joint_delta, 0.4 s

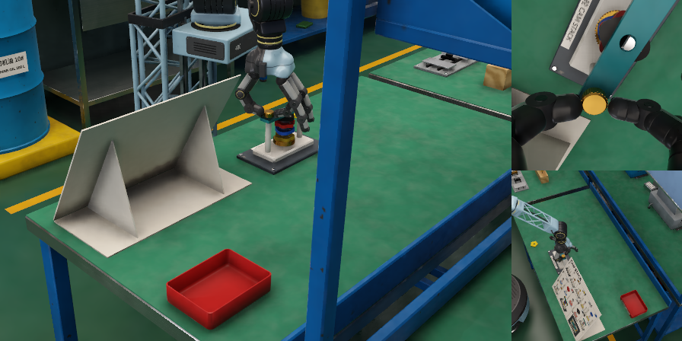R joints 65 31 22 104 -14 47 -47, 501 -479 978, 3 0 -100, 98 19 3, 24, tips 0 -26 158, 30 94 176, 0 21 159, -30 96 176. Torso joints 484. Base. Camera 1174 -1846 1640, -41 78 -47, 88 47 2

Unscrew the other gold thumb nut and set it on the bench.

R416483392508564482894506t500499500i500515492m500503500r500515491 B500500500
